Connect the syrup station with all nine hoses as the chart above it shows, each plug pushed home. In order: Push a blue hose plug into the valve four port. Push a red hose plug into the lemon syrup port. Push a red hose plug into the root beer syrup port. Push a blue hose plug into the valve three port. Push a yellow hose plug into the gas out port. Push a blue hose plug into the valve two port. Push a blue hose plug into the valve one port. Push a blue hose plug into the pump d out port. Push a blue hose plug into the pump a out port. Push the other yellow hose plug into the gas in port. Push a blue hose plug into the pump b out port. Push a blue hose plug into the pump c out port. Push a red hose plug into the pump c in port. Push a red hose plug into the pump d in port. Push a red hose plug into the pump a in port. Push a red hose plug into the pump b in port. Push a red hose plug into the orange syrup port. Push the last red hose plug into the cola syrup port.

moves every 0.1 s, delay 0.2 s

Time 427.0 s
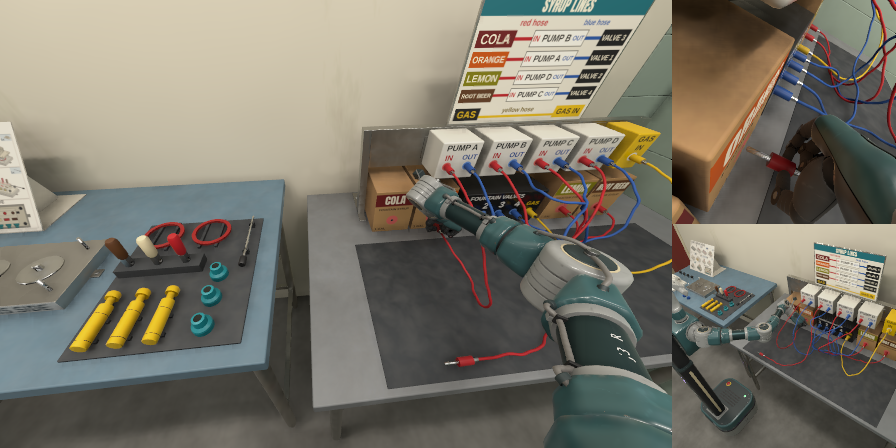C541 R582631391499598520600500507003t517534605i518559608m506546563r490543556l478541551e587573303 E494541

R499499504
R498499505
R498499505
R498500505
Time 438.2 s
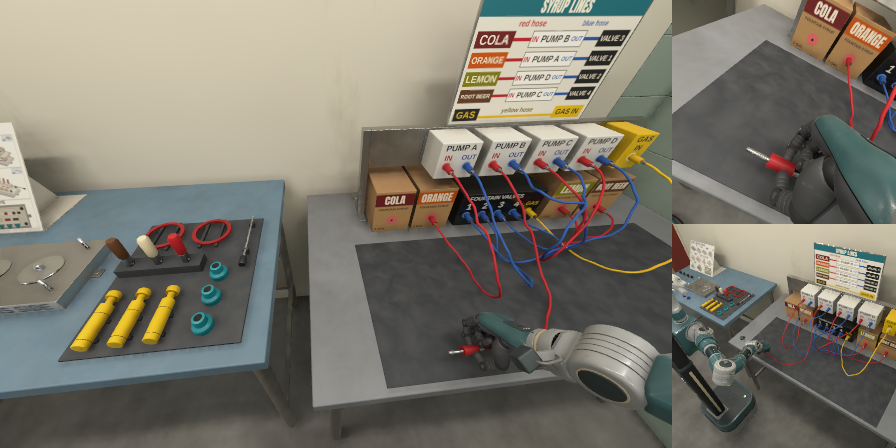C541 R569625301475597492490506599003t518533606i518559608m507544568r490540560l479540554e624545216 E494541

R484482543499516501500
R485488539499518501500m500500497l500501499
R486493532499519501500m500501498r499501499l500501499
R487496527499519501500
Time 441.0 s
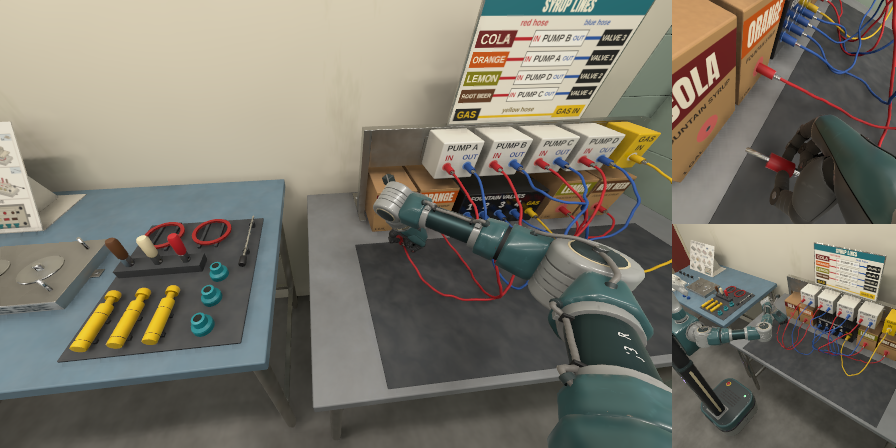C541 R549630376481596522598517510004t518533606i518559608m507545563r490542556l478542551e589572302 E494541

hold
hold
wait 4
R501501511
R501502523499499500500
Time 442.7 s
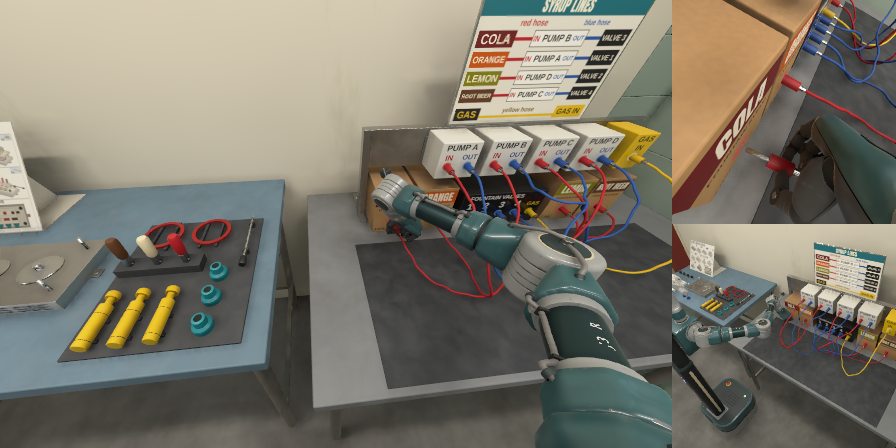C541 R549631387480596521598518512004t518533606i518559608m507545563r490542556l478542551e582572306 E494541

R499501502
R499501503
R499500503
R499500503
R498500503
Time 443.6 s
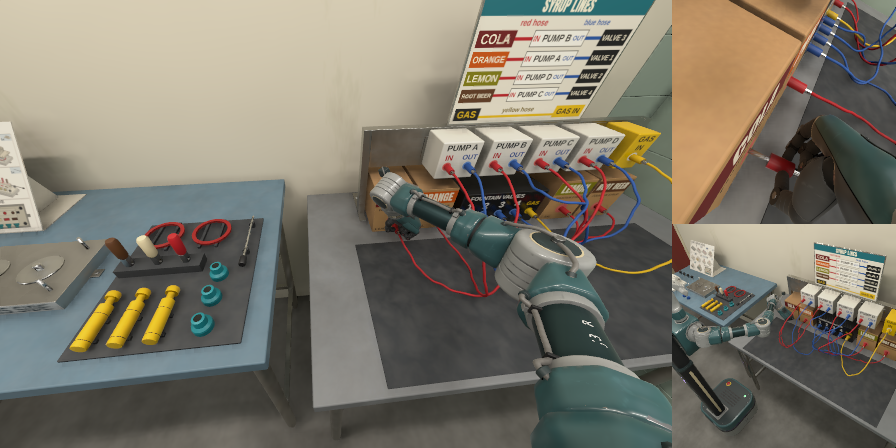C541 R548631390480596521598518512004t518533606i518559608m507545563r490542556l478542551e579572308 E494541

R499500504
R499500499
hold
hold
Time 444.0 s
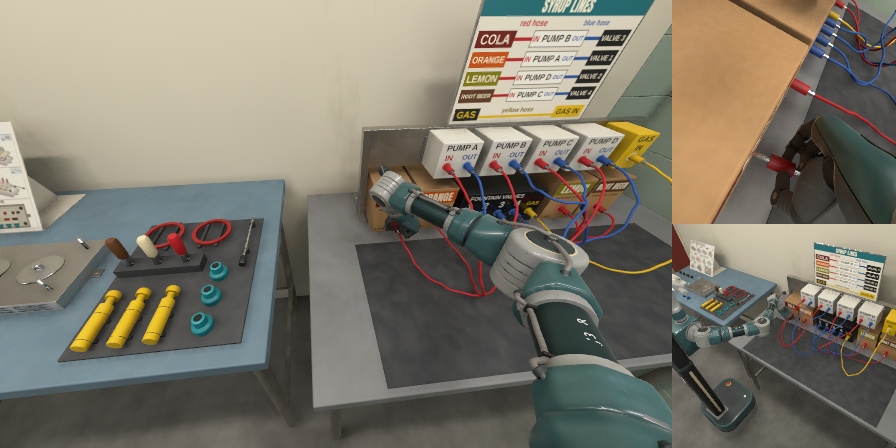C541 R548631391480596521598518512004t517533606i518559608m507545563r490542556l478542551e578572308 E494541

hold
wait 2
R499499500
R498499501
R496499507
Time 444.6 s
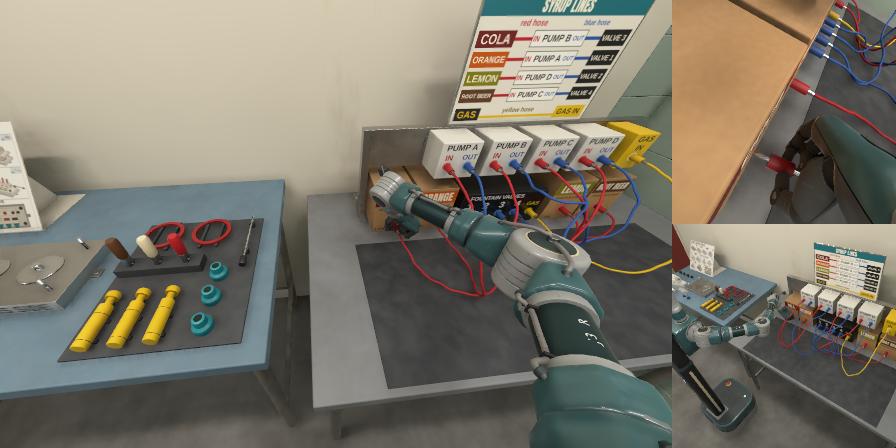C541 R548631391480596521598518512004t517533606i518559608m507545563r490542556l478542551e578572308 E494541

R494498513
R494498518
R494499518
R495498516t505522486i505478484
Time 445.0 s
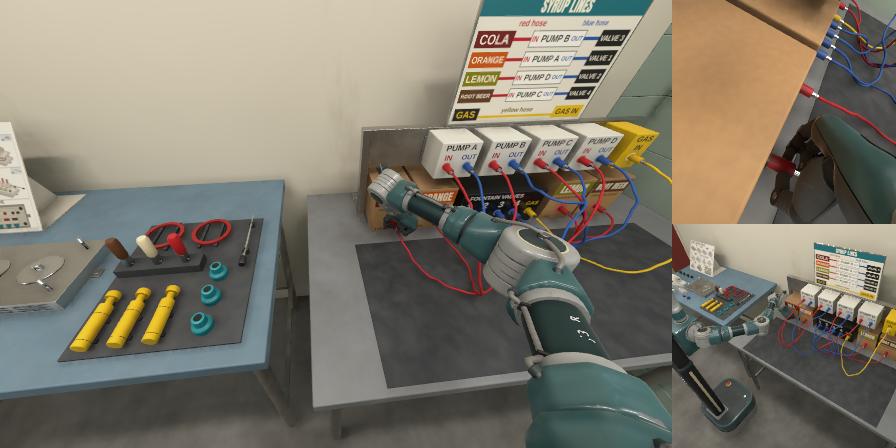C541 R547631395480596520598518511003t516534606i518559608m507545563r490542556l478542551e574572311 E494541

hold
hold
hold
hold
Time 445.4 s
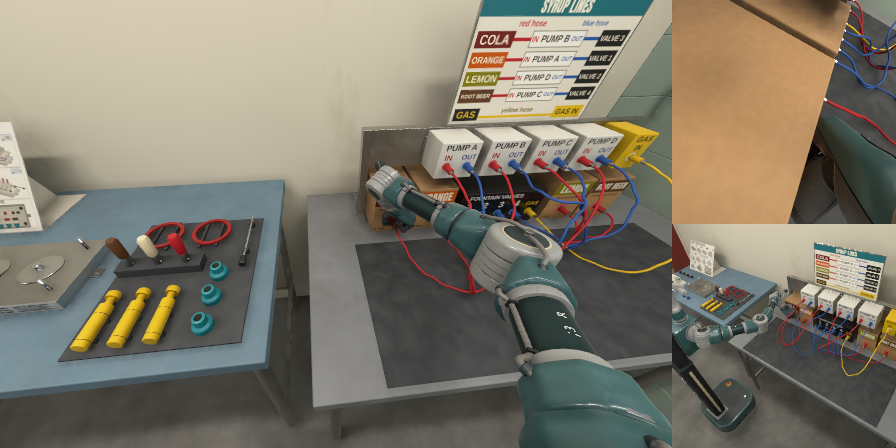C541 R547631398480596521598518511003t515534605i518559608m507545563r490542556l478542551e570572312 E494541

R499499499
R502500494
R502501494
hold
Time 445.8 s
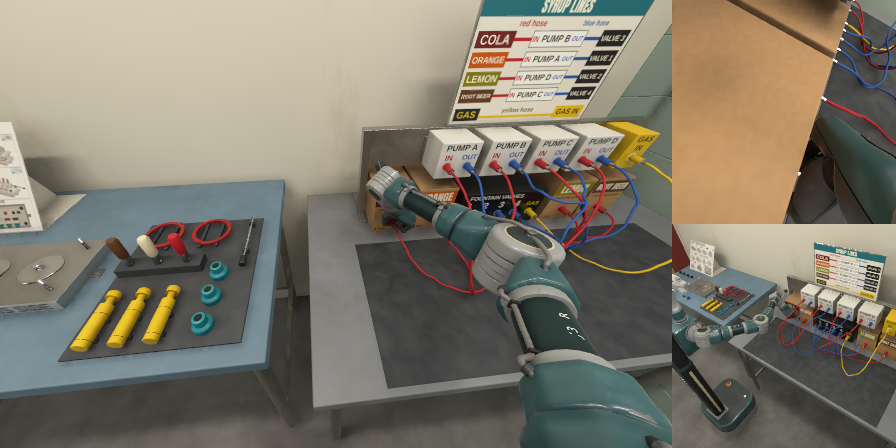C541 R548631396480596521598518512003t516534606i518559608m507545563r490542556l478542551e573572310 E494541

hold
R499499498500500500500 B500500500
hold
hold
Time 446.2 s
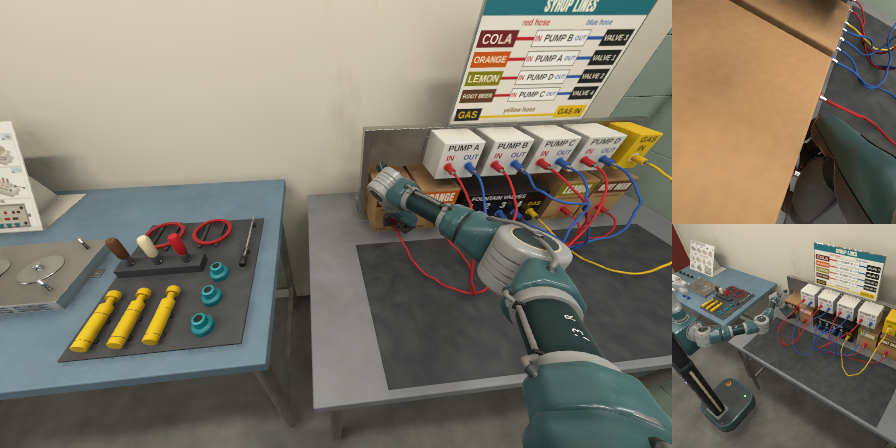C541 R548631396480596521598518512003t517534606i519559608m507545563r490542556l478542551e573572310 E494541

hold
Rt503519490i504480487
Rt501508496i502491495
Rt500499500i500499500
Ri500501500
Rt500498500i499501500
R500501499t500498499i500501499
Rt500495501i500504499m500500501
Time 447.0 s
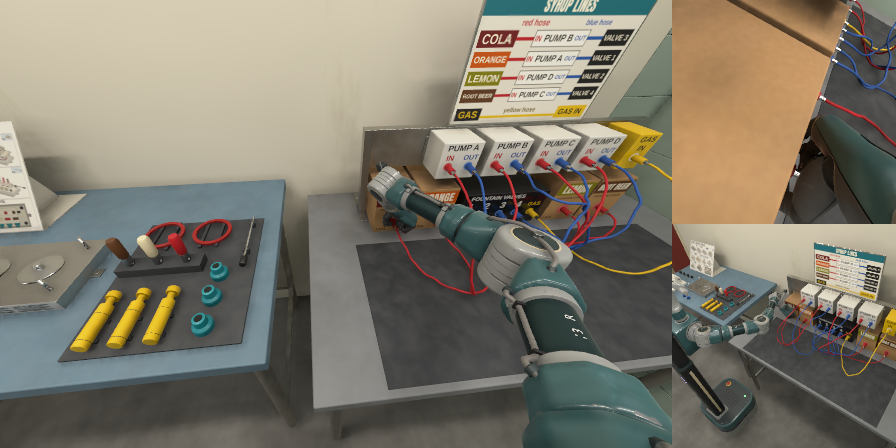C541 R548631396480596521598518512007t517532606i518562609m507545563r490542556l478542551e573572310 E494541

Rt500491500i499509499m500499505r500498503l500499501
Ri499507499m500498507r500498506l501498505
Rt500497500m500498508r500498505l500498504
R499499498t500501500i499500500m500500506l501498504
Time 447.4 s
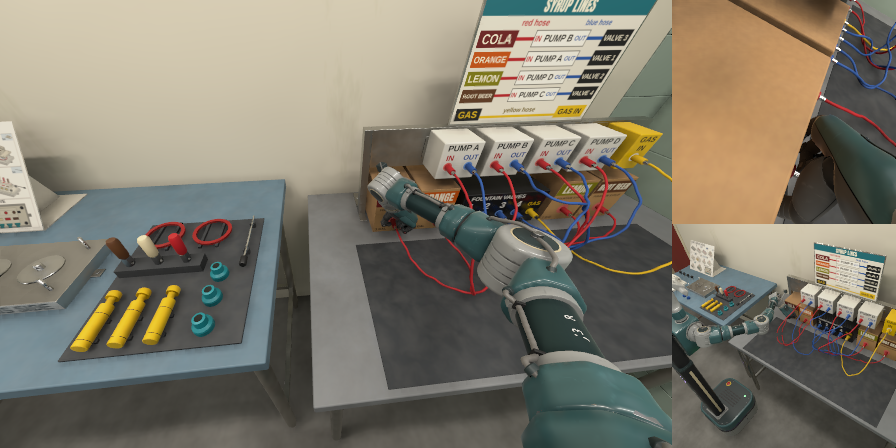C541 R548631396480596521598518512018t517524606i518569608m507544567r490541559l478541552e573572310 E494541

R501494493r500500502l501498503
R505487485500500499500m500501502r500500502
R507480477500499499500r500500502l500500502
R505475470500496500500r500500502
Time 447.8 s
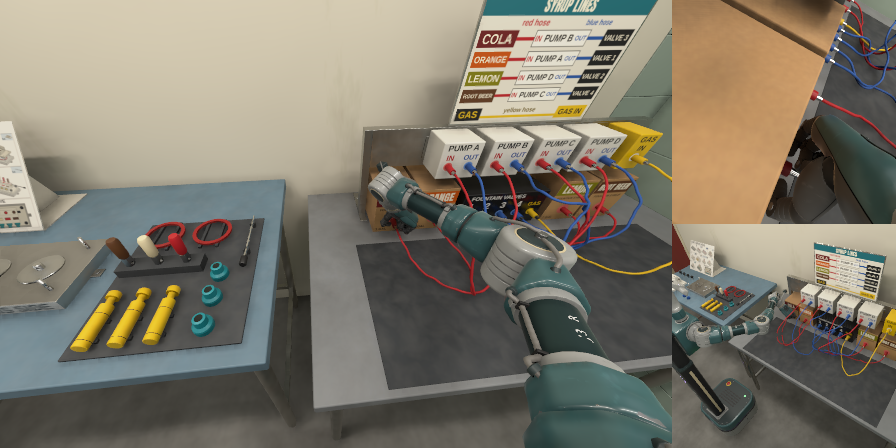C541 R549628393480596521598517512017t517525606i517569608m507544573r490540563l479538557e577572309 E494541

R503473465500494501500r500500502
R503473461499492500500r500500502l500501501
R502474459499491500500e532487479
R502474458499490500500l500501501e530487478
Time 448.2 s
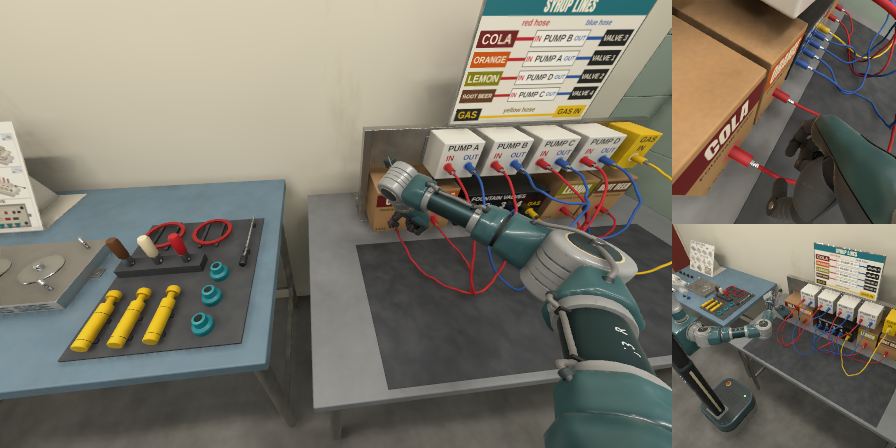C541 R551616377479596519596517521017t517525606i517569608m507544574r490540565l479539559e590568302 E494541

R502474458499490500500e529486477
R502474458499490500500
R502474458499490500500
R502473459499491500500
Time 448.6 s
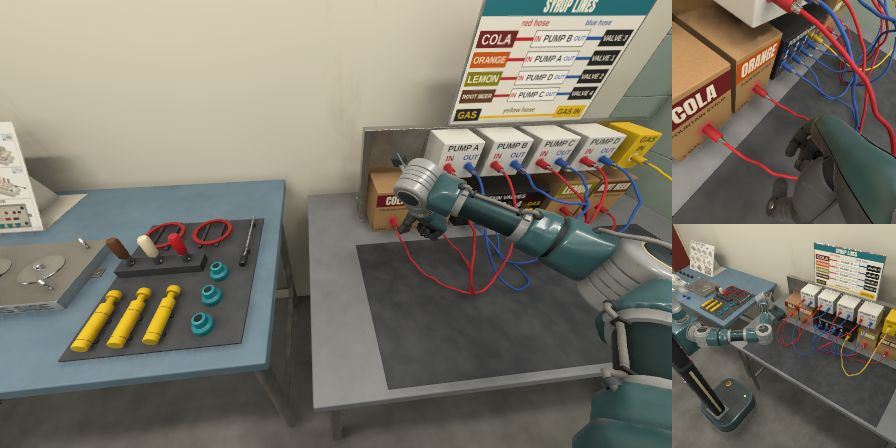C541 R552606362477596516593517533017t517525606i517569608m507544574r490540566l478539559e602562292 E494541

R501478464499492500500
R500483472500493500500
R500490483
hold
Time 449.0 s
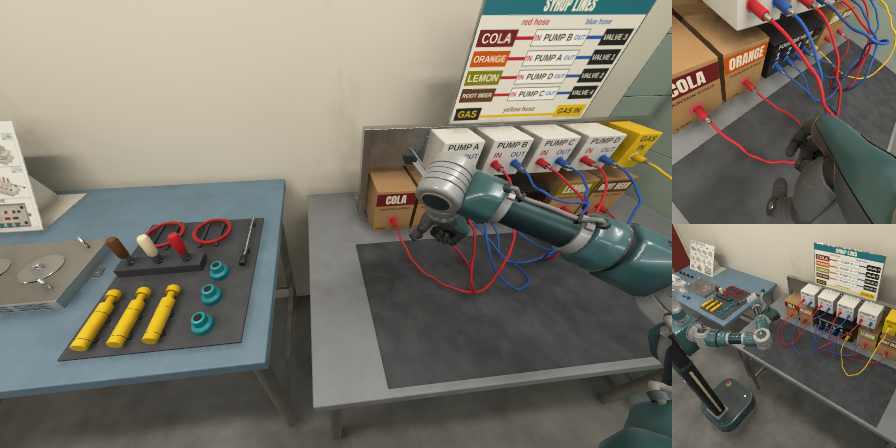C541 R553596348475596514589517543017t517525606i517569608m507544574r490540566l478539559e610559284 E494541

hold
hold
hold
hold
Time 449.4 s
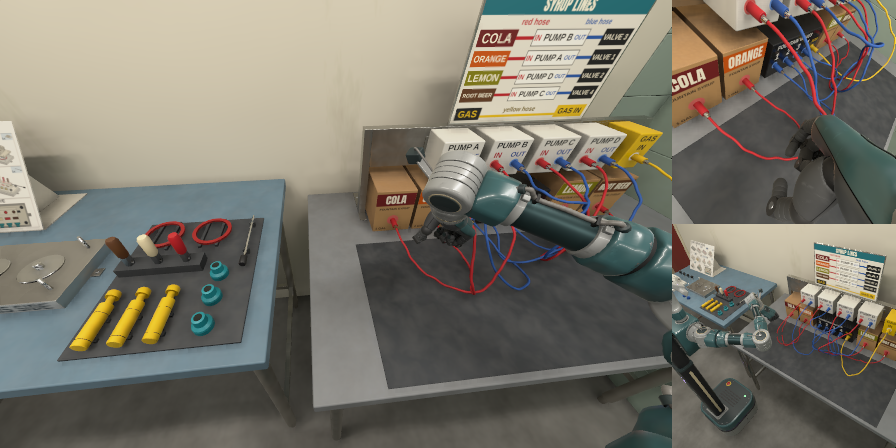C541 R553595346475596513588517544017t517525606i517569608m507544574r490540566l478539559e611559283 E494541

hold
hold
hold
hold
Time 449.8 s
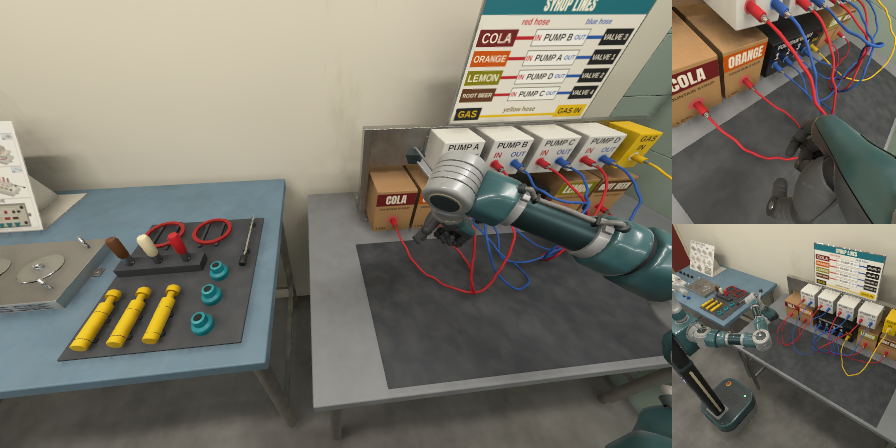C541 R553595346475596513588517544017t517525606i517569608m507544574r490540566l478539559e610559283 E494541

hold
hold
hold
hold
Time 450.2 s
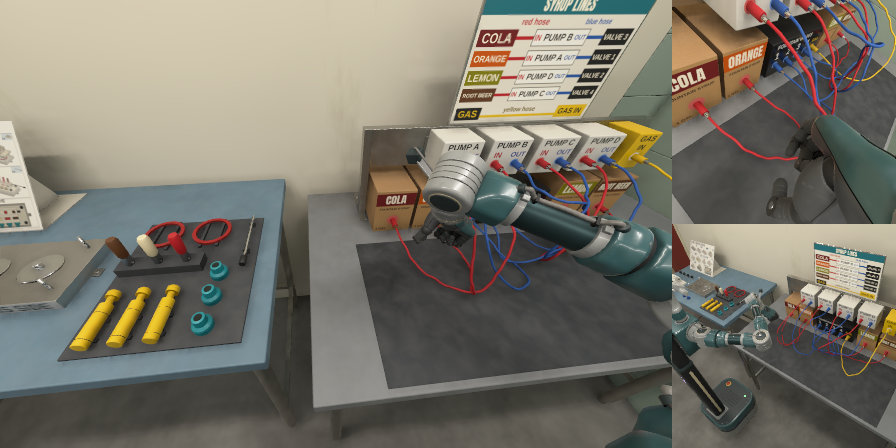C541 R553595346475596513588517544017t517525606i517569608m507544574r490540566l478539559e610559283 E494541

done
